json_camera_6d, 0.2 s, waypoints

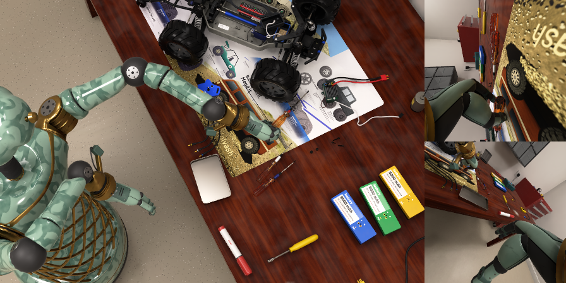R -193 150 1678, 2 36 93, 95 28 -13, 81, tips 13 -10 103, 18 89 104, 3 90 105. L 159 -36 1800, 52 -15 84, -72 -60 34, 8, tips 11 -25 104, 13 -54 105, 5 -38 54. Camera 2443, -2 -36 -93
{"right": {"position": [-0.193, 0.150, 1.678], "rotation": [0.311, -0.888, 0.339, 0.950, 0.284, -0.127], "gripper": 0.081, "thumb": [0.013, -0.010, 0.103], "index": [0.018, 0.089, 0.104], "middle": [0.003, 0.090, 0.105]}, "left": {"position": [0.159, -0.036, 1.800], "rotation": [-0.454, 0.787, 0.419, -0.724, -0.599, 0.342], "gripper": 0.008, "thumb": [0.011, -0.025, 0.104], "index": [0.013, -0.054, 0.105], "middle": [0.005, -0.038, 0.054]}}

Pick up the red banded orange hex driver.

{"right": {"position": [-0.193, 0.151, 1.678], "rotation": [0.311, -0.888, 0.338, 0.950, 0.285, -0.127], "gripper": 0.081, "thumb": [0.013, -0.010, 0.103], "index": [0.018, 0.089, 0.104], "middle": [0.003, 0.090, 0.105]}, "left": {"position": [0.159, -0.036, 1.800], "rotation": [-0.455, 0.781, 0.427, -0.715, -0.607, 0.347], "gripper": 0.000, "thumb": [0.013, -0.032, 0.102], "index": [0.014, -0.047, 0.103], "middle": [0.005, -0.037, 0.055]}}
